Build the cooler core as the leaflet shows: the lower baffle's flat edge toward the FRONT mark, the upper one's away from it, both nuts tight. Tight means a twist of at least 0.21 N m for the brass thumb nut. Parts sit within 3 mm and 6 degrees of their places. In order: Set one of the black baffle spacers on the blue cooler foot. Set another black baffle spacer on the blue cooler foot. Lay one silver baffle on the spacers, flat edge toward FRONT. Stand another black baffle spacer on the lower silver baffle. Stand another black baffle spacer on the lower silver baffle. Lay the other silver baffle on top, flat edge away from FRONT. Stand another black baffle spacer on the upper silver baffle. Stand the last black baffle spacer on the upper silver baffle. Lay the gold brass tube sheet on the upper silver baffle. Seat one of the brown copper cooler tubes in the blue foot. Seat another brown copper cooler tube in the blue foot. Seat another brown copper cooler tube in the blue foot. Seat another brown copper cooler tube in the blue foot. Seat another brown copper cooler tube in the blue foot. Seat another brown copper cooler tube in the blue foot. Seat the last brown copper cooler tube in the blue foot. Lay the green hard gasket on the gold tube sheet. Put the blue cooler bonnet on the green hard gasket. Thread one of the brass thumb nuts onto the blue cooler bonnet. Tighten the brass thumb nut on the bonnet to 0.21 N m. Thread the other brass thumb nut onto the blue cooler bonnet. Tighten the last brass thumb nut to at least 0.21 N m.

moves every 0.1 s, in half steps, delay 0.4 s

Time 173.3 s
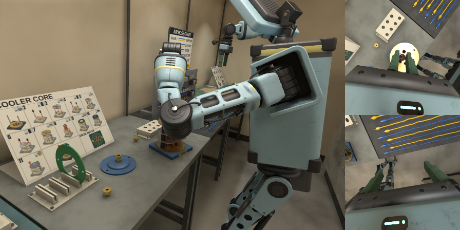C519 R584527584500600500546500589110e661470583 L502555484503586550600500496018e508553395

hold
L500502500
hold
hold
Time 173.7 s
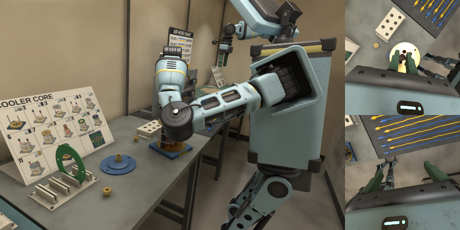C519 R584527584500600500546500589110e661470583 L502558484502586551600500496018e509555394

L500520500
L500542500
L500566500
L498580499
L501590498
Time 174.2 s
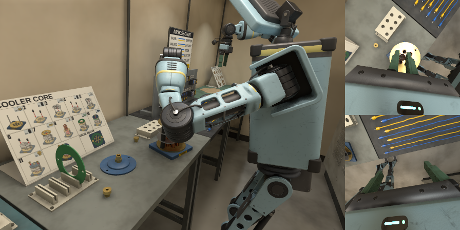C519 R584527584500600500546500589110e661470583 L502559484502586551600501496018e509555394

L501588498
L500560500
L500530500
L500510500
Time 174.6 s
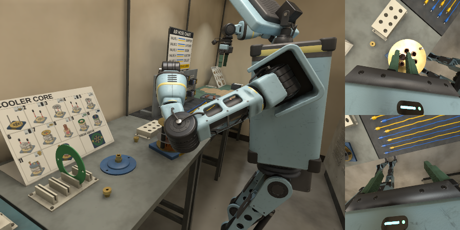C519 R584527584500600500546500589110e661470584 L502574484502586551600500496018e513561390

hold
hold
hold
L500500500500500500515
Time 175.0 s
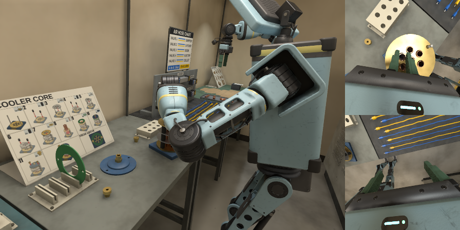C519 R584527584500600500546500589110e661470583 L502585484502586551600501496018e517567387

L500500500500500500512
hold
hold
L501494498500498500500
L498480495
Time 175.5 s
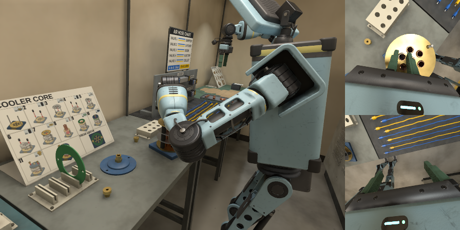C519 R584527584500600500546500589110e661470583 L501585484501586551600501496027e517567387

L489456485504496502500
L480432470508490506500
L473418456514486508500
L466412447518484509500
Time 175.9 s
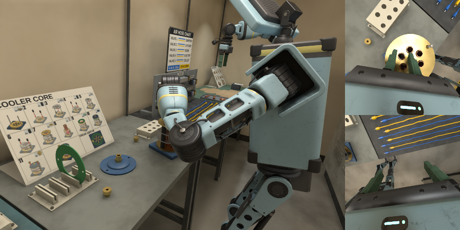C519 R584527584500600500546500589110e661470583 L502585484501586551600500497030e517567387

L462420441518480509500
L456426434521478511500
L454440429523478512500
L451452424523476512500
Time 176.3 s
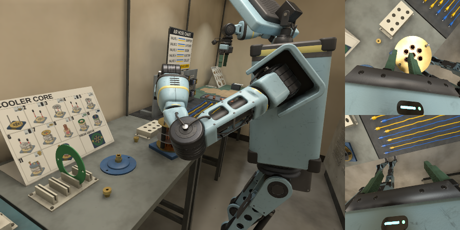C519 R584527584500600500546500589110e661470583 L497569477493582557600505505030e516562381

L452466426521476511500
L459478436519478512500
L463484442517482511500e556450428
L466488447516484509500e550468447
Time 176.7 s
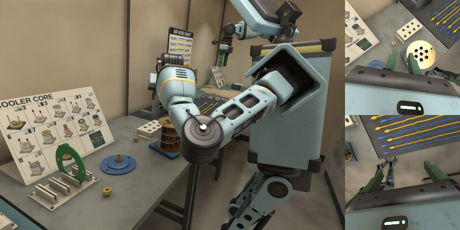C519 R584527584500600500546500589110e661470584 L487554462476571567597511522030e521554364

L467490450516484509500e548522472
L467494448516482509500e545554490
L462498441518480509500e551568497
L456500428521478513500e559578503
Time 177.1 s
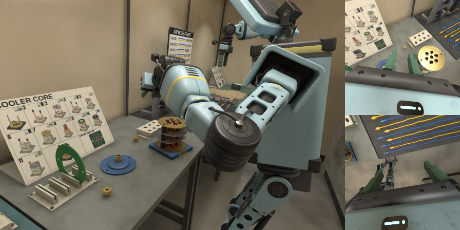C519 R584527584500600500546500589110e661470584 L479549448461558571591515538030e533546347

L451504419523476514500e563582511
L451518415523474512500
L450526417523474514500
L452540417523474514500
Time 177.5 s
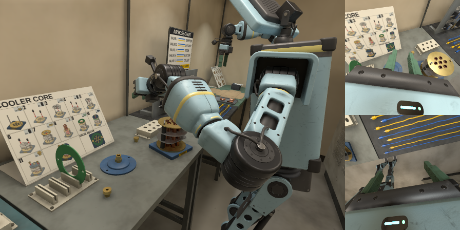C519 R584527584500600500546500589110e661470584 L471548436447546572584515552030e544554343

L455554421523474514500
L460566429521478511500
L465578438518482509500
L469586448514484508500
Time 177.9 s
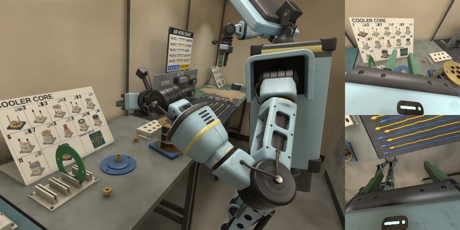C519 R584527584500600500546500589110e661470583 L460552417430527566571512569030e557570347

L473594454512484507500
L474592457512486507500
L473594461510488506500
L469590466510488506500
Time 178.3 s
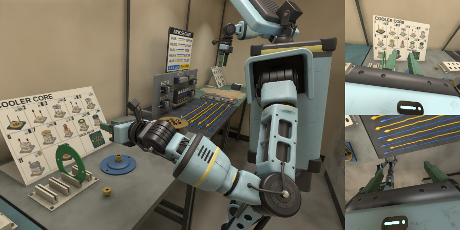C519 R584527584500600500546500589110e661470583 L452568402419512558559506581030e567582353

L468572478508490506500
L470542494
L480518502500496500500
hold
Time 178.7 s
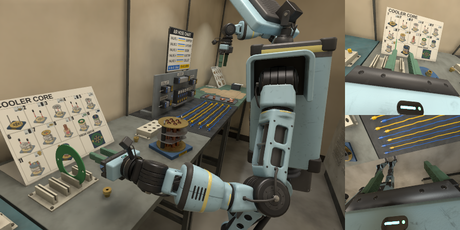C519 R584527584500600500546500589110e661470583 L446588392414503550550501587030e571592365

hold
L500500500500500500500
hold
hold
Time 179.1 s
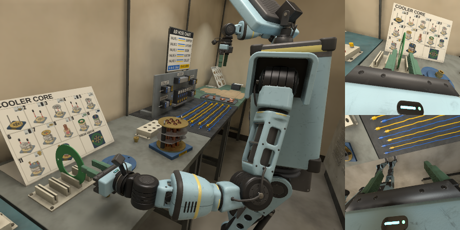C519 R584527584500600500546500589110e661470583 L441596391411500546546499589030e566597376

L481496509
L462494519
L456496523
L463500522
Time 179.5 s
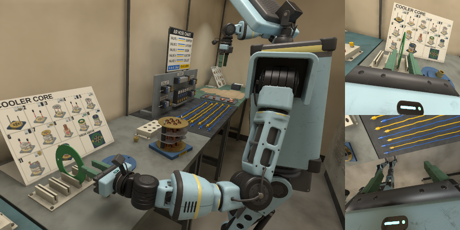C519 R584527584500600500546500589110e661470583 L441597391411500546546499589030e566597376

L478500512
hold
hold
hold
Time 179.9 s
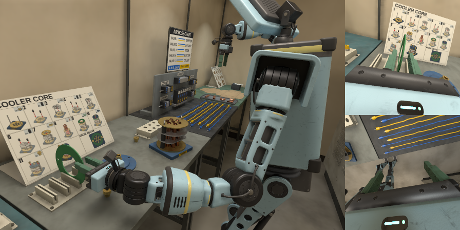C519 R584527584500600500546500589110e661470583 L433596395411500546546499589030e560596378

L500500500500500500470
hold
hold
hold
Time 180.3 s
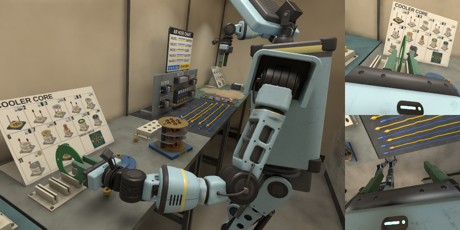C519 R584527584500600500546500589110e661470583 L432596396411500546546499589030e557595380

L500498500
L500484500
L500466500
L503438503501502498500
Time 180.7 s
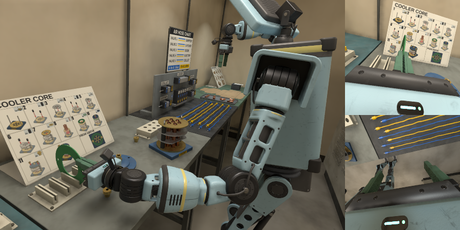C519 R584527584500600500546500589110e661470583 L432596396411500546546499589002e557595380

L505412509500504496500
L514400523502510490500
L522404535505516483500
L529406545505520476500
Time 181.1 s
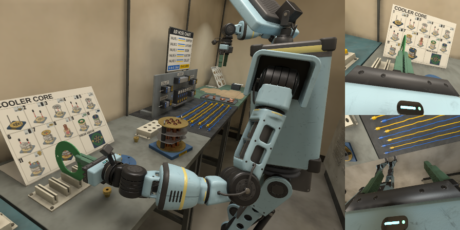C519 R584527584500600500546500589110e661470583 L432591396411501546546499589002e557595378

L531410550505524472500
L533424550506524470500
L533438550506524470500
L535452551505524472500
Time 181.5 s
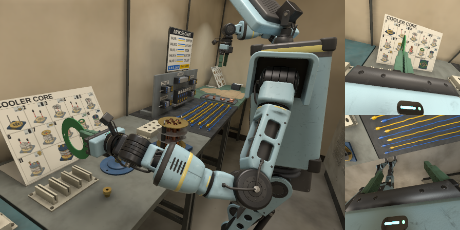C519 R584527584500600500546500589110e661470583 L435570402416508554554493584002e556585362

L537460552505524472500
L538470550505524472500
L536478549507524473500
L536484549506522470500
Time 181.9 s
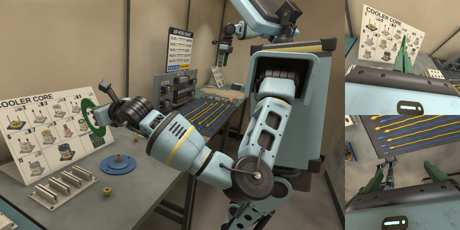C519 R584527584500600500546500589110e661470583 L442554413431523568564477573002e549572352

L536486549506524470500
L537488548505524472500
L538494548505524472500
L537496548505522472500
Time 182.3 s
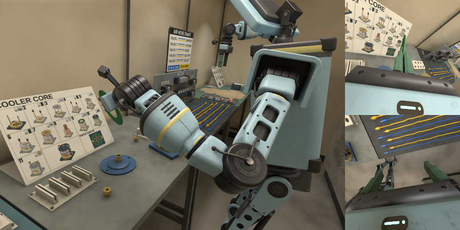C519 R584527584500600500546500589110e661470583 L450548424450533580569459560002e542564350

L538496548505524472500
L538498548505524472500
L537500546506522470500
L537504546506522470500
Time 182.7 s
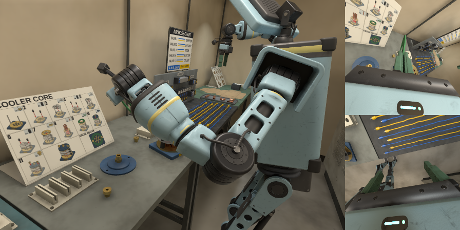C519 R584527584500600500546500589110e661470583 L459547435473538588568442546002e535559353

L539504546505524472500
L539506546505524472500
L537508546506524470500
L537514546506524470500
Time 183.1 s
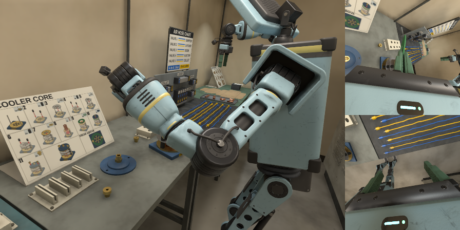C519 R584527584500600500546500589110e661470583 L467546445497538592560426532002e529559359

L539518546505522472500
L537522546505522472500e488516540
L536526543506524470500
L536536543506524470500
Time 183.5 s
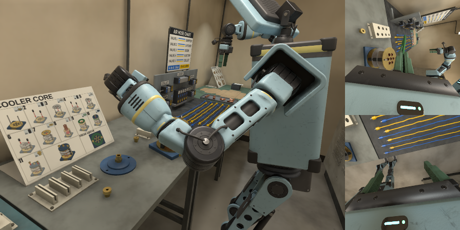C519 R584527584500600500546500589110e661470583 L475548455522532592547413519002e524562367

L536548545503522471500
L536560545503522471500
L536572543505522472500
L534580538504522474500
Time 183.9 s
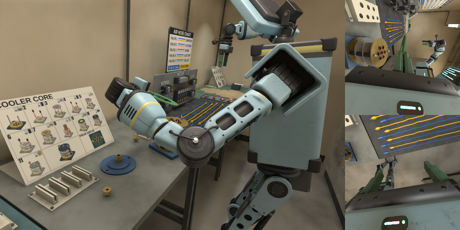C519 R584527584500600500546500589110e661470583 L483554465544521587529405508002e521566377

L529580534503518477500
L517564522502512486500
L507544509
L502520501501500498500
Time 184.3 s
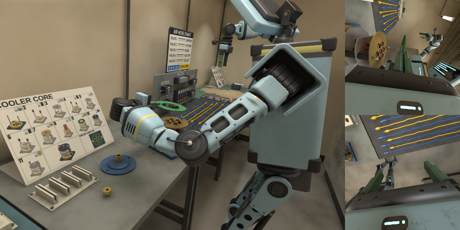C519 R584527584500600500546500589110e661470583 L491568474561507579509400502002e522573389

hold
L500500500500500500500
hold
hold
